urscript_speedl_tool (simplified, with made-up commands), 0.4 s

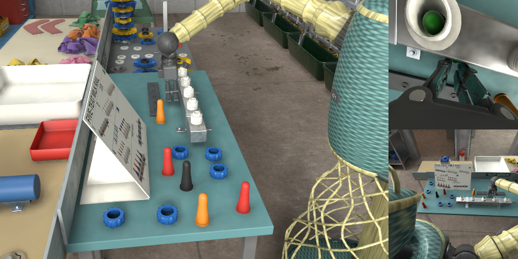R -81 690 1477, 6 100 1, 14 0 -99, 15. Base. Camera 717, 1 50 87, 100 -2 0

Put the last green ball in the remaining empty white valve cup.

speedl(in_tool([0.008, 0.001, -0.111, -0.02, -0.01, 0.29]), a=5)
rq_move(228)
set_base([0.000, 0.000, 0.000])
